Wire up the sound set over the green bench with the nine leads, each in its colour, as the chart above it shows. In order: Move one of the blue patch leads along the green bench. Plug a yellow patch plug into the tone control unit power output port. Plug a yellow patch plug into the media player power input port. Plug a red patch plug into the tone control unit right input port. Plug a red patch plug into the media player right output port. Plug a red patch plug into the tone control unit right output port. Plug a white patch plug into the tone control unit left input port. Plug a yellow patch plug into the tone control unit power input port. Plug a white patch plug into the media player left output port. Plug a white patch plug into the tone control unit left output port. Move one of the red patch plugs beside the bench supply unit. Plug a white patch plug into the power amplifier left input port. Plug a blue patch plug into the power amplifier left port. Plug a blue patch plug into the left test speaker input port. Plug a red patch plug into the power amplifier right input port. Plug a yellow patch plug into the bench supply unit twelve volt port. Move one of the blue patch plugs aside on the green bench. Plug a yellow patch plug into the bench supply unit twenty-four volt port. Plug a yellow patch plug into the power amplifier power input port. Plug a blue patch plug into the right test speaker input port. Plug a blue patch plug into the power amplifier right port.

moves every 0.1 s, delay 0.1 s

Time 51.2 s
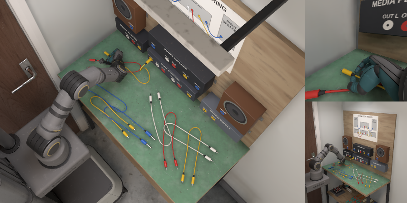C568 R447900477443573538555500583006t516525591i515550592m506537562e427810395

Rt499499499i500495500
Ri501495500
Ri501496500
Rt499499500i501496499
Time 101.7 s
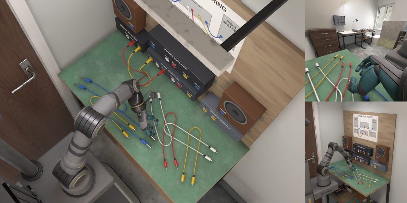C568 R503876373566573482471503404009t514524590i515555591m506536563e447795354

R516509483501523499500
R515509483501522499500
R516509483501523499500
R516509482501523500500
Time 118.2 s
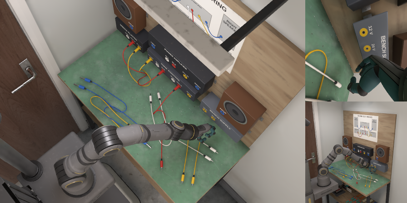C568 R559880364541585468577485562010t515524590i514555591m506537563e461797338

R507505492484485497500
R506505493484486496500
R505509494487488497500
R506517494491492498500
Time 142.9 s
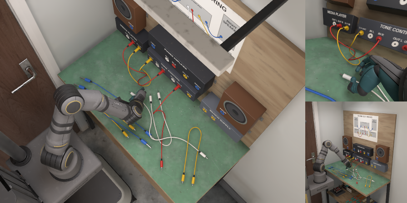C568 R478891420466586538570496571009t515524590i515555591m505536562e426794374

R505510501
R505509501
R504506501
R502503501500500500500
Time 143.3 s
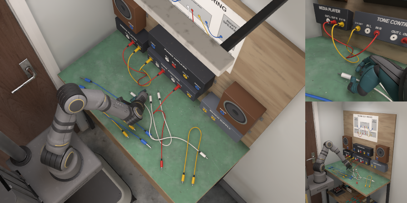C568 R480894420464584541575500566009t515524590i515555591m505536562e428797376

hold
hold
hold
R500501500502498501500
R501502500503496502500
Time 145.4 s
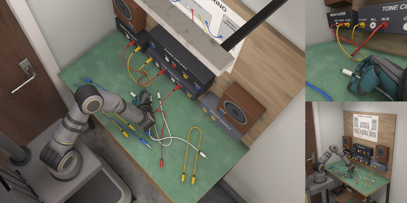C568 R480900422445573540559499581009t515525590i515555591m505536562e441809380

Ri500496500
Rt499502500i500495500
Ri500495500
Rt499496500i500495500
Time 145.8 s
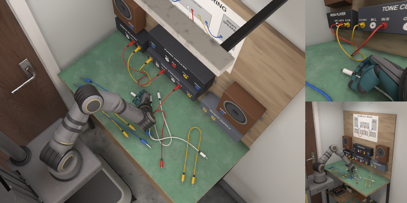C568 R480900422445573540559499581002t516528591i515550591m505536562e441809380

Ri501495500
Ri501495500
hold
Ri500496500
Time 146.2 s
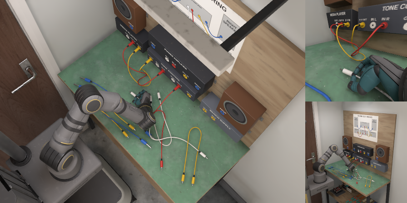C568 R480900422445573540559499581002t516526590i516545591m505536562e441809380

Ri500496500
Rt499502500i500498499
Rt500509496i502493495m500500498
Rt501517492i503487489m500500497
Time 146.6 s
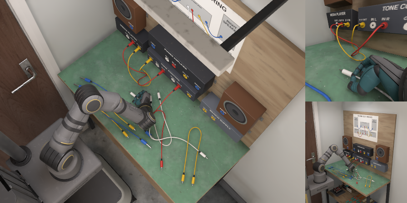C568 R480900422445573540559499581000t516526590i516542591m505536562e441809380

Rt502518490i504485488
R500500500i504484488m500500497
R501497499t501518491
R501493498t501518490m500500497
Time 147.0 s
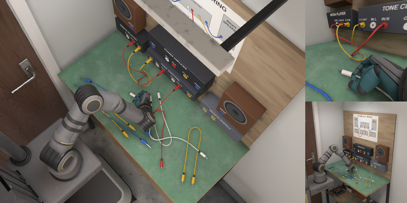C568 R480900422445573540559499581000t516528590i516542591m505537559e441809380

R499488494t502517491
R496485490t501513494i503487491m500500497e492489496
R494481487t500510496i502490494
R494477488i502490493m500500498
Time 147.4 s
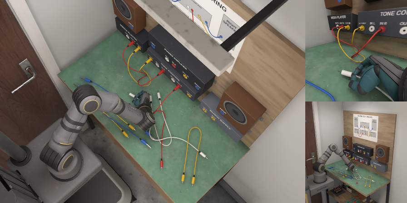C568 R479896420445573540559500581000t515528591i516542592m505537556e440806379

R497474491m500500498
R500476495
R502484497
R501492499m500501499
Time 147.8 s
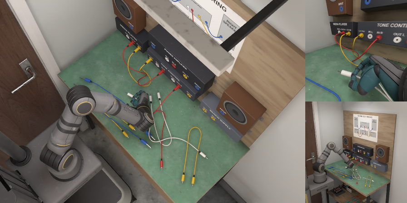C568 R478888417445573540559499581000t515528591i516542592m505537554e436800376

hold
hold
hold
R500497502501503501500
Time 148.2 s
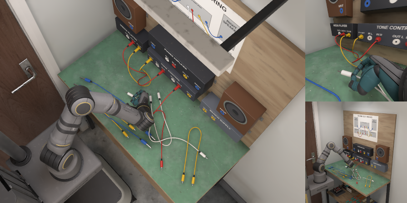C568 R478887417445573540559500581000t515528591i516542592m505538553e435799375

R500494505502506502500
R499490508503510502500
R498488509504513502500
R497485511505517503500
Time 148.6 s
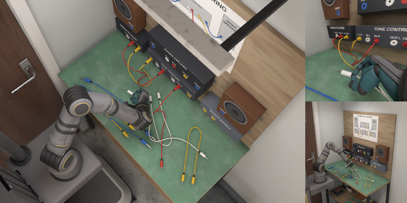C568 R478884419447571546565499576000t515528591i516542592m505538553e434798374

R497483513507519503500
R497481515508520503500
R496480516508521503500
R496480516508521502500
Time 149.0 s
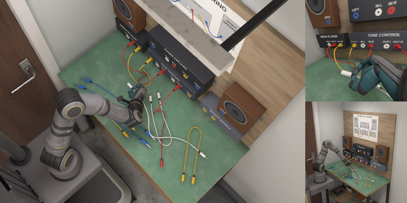C568 R477878424457565563581496559000t515528591i516542592m505538553e428792370

R496481515507521502500
R496481516505521502500
R496480516503521503500
R496479517501522504500
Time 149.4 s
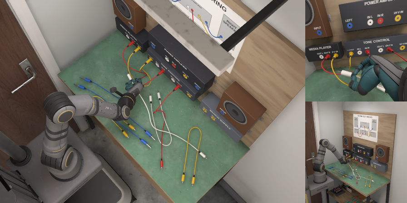C568 R476871430474558577593494536000t514528591i516542592m505538553e421787363

R496479517500522505500
R496479517500522506500t501512494i502489492
R496481516500522506500t502514493i503487490
R497484514500522506500t502516491i503486488
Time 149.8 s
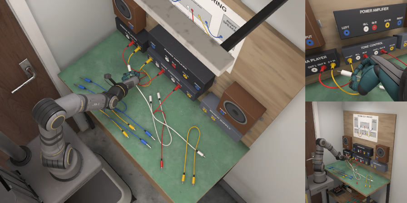C568 R475863436492557582600500510000t514528591i516542592m505538553e414784356

R499487512500522506500t503517490i504484487e483500504
R502492509499522507500t503519489i504483486e480502511
R505495506498521509500t503517490i504484487e476505517
R508500501498520510500t503519489i504484486e476507521
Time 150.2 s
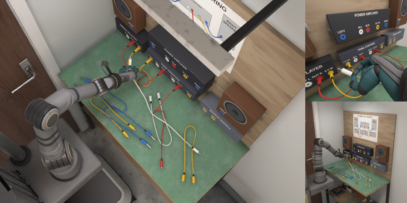C568 R475859440509558581598508483000t514529591i516541592m505538553e409783356

R511504498498519511500t503519488i504483485e484507520
R513508494498519511500e497506516
R515512492498520512500t503518489i504484487
R515514490497519512500t502514493i503488491m500501499
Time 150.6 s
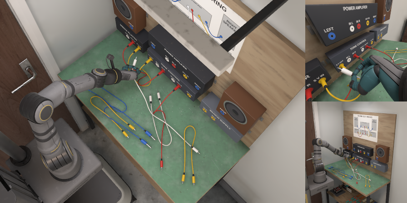C568 R479861440520562576590519461000t514529591i516541592m505538553e403785363

R515514490497519513500t502510495i502491493
R514513490498518514500
R514512491499518514500
R513511492499516513500
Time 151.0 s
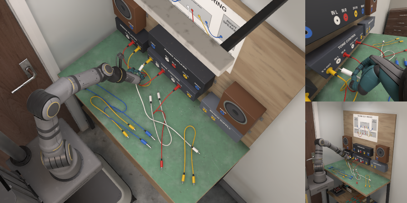C568 R485866436526568569575531441000t514529591i516541592m505538552e408787366

R512510494499514512500
R512508497500511509500e515506508
R512506500500508507500e515506508
R513504504e513506507
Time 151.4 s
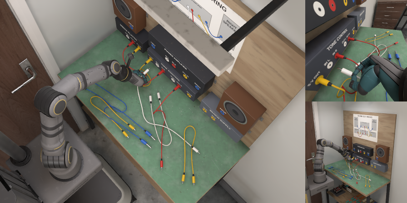C568 R489870434528572564559539430000t514529591i516541592m505539552e413789370

R512503507e511506507
R509501507e509505505
R506500504e507502502
R503500502e505501500
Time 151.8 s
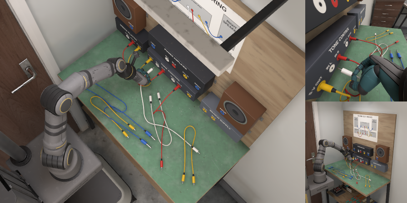C568 R492871436528573563557541428000t514529591i516542592m505539552e417791372

Re504500499
R501500500
hold
hold
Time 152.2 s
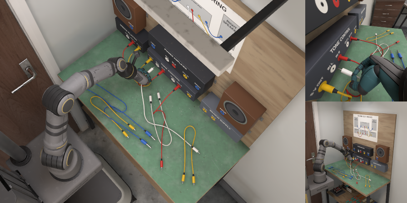C568 R493871437528573563557541428000t514529591i516542592m505539552e419791372

R501500500499500502500
R502500501497499504500
R503500501495498506500
R504500501495497507500e514503500
R504501501495497507500e515504499
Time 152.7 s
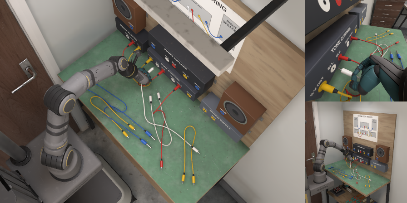C568 R493871437524575561556540428000t514529591i516542592m505539552e420792373

R503501501496497507500e515504499
R502501501497498505500
R502500500498498504500
R501500500e507501498
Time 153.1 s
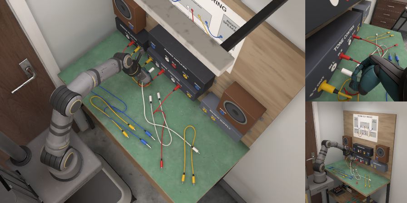C568 R494872438516580557555541427000t514529591i516542592m505539552e425793372

Re507501497
hold
hold
hold
